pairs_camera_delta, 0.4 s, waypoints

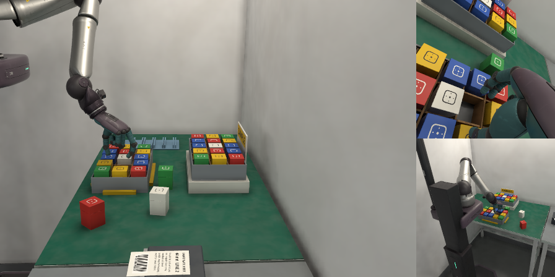R -287 45 1248, -4 96 29, 99 7 -12, 55, tips 15 11 124, 24 81 125, 6 82 125, -10 41 62, -22 40 58. Base. Camera 520, 3 -96 -29

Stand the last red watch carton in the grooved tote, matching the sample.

position x=-7 y=+52 z=-170 rotation rx=-0.4 ry=+19.8 rz=+6.0 grip=+1 thumb thumb_x=+0 thumb_y=+0 thumb_z=+0 index index_x=+0 index_y=+0 index_z=+0 middle middle_x=+0 middle_y=+0 middle_z=+0 ring ring_x=+0 ring_y=-1 ring_z=+3 little little_x=+1 little_y=+0 little_z=+1 | base forward=+0 left=+0 turn_left=+0.0
